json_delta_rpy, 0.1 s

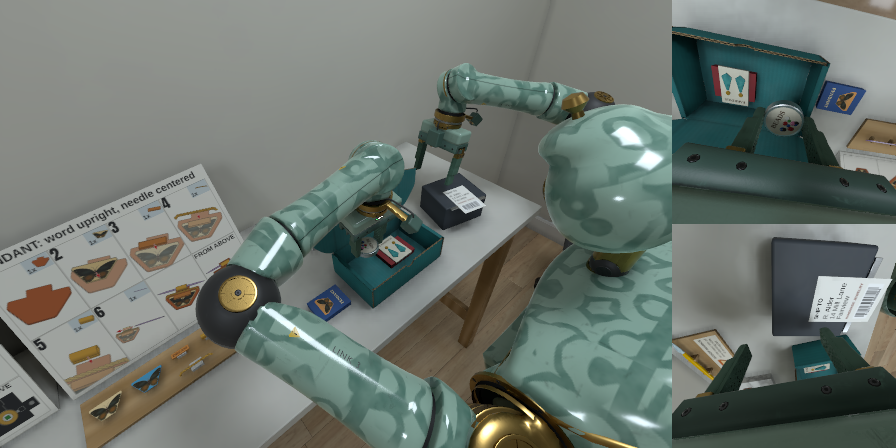R 588 -203 919, -1 25 -97, -100 0 1, 89. L 516 86 923, 15 -1 -99, 5 100 0, 48. Base. Camera 160 382 1430, 61 -39 -69, -61 -79 -10

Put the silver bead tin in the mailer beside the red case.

{"left": {"position": {"x": -0.3, "y": -2.5, "z": -2.5}, "rotation": {"roll": 0.1, "pitch": 0.0, "yaw": 0.5}, "grip": 0.39}}
